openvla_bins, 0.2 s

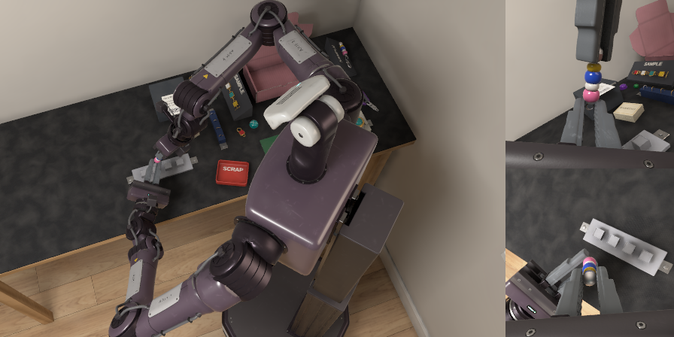R -257 -44 1485, -48 36 80, 58 -56 60, 15. L -288 -12 1533, 11 -90 42, 88 28 38, 11. Base. Camera 1521, 2 -45 -90

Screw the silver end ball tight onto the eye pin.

128 128 128 90 156 191 24 128 128 128 128 128 128 0 128 128 128
